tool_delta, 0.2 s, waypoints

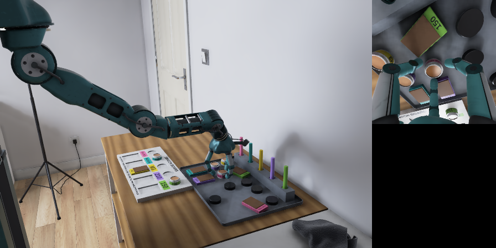R 112 590 1125, 0 100 0, -55 0 -84, 53, tips 0 -35 152, 30 17 152, -30 17 152. Base. Camera 618, -2 32 95, 100 6 0

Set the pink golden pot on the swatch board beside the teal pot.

R500500500500500500491t500505500i496498500m504498500
